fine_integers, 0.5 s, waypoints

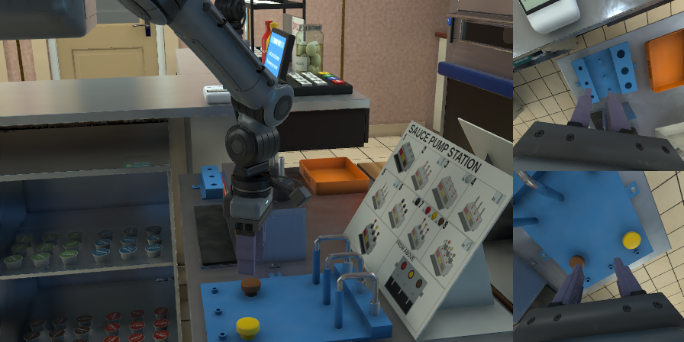R 351 -359 100, -3 1 -100, -41 -91 0, 52. L 416 384 275, 0 0 -100, 86 -51 0, 26. Base. Camera 217 -1286 561, 15 94 -31, 99 -16 -2
35098,-35936,10027,-30664,6574,475,5203,41586,38436,27549,-27251,-15613,-11,2557,0,0,0

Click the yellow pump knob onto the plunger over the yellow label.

33274,-43625,4669,-31103,4246,13,5203,41572,38442,27520,-27244,-15606,-7,2557,4,-5,1
